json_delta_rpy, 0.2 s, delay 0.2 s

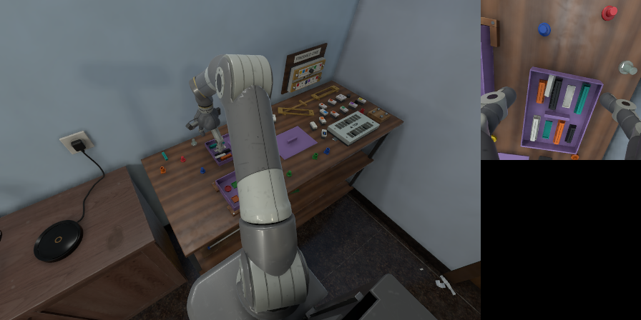R 684 -170 132, 1 0 -100, 99 12 1, 114, tips 0 -73 176, 30 121 160, 0 64 178, -30 125 157. Base. Camera 4 114 844, 54 -36 -76, -55 -83 0

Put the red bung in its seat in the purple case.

{"arm": {"position": {"x": 5.7, "y": 10.8, "z": 0.8}, "rotation": {"roll": 0.0, "pitch": -0.7, "yaw": 4.0}, "grip": 0.56, "thumb": {"thumb_x": 0.0, "thumb_y": 4.9, "thumb_z": 0.0}, "middle": {"middle_x": 0.0, "middle_y": -7.6, "middle_z": -0.1}}}
